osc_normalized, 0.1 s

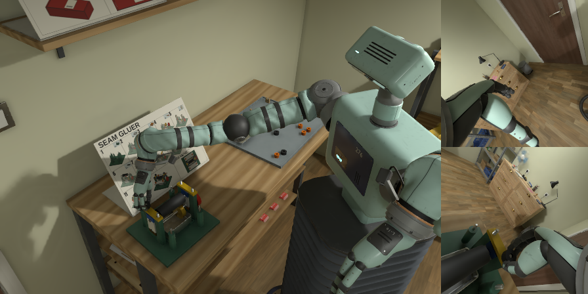R 662 -161 159, -1 0 -100, 53 84 0, 18, tips 13 24 104, 20 55 105, 5 54 104. L 318 393 475, 0 0 -100, -94 -34 0, 81, tips 13 10 103, 18 -89 104, 3 -90 105. Base. Camera 608 659 992, -18 -77 -61, -97 23 0

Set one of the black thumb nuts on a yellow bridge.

[-0.003, -0.001, 0.001, -0.003, 0.001, -0.171, 0.92, 0.000, 0.000, 0.000, 0.000, 0.000, 0.000, 0.000, 0.000, 0.000, -0.001, -0.003, 0.001, 0.000, 0.000, 0.000, -1.00, 0.000, 0.000, 0.000, 0.000, 0.000, 0.000, 0.000, 0.000, 0.000, 0.000, 0.000, 0.000]
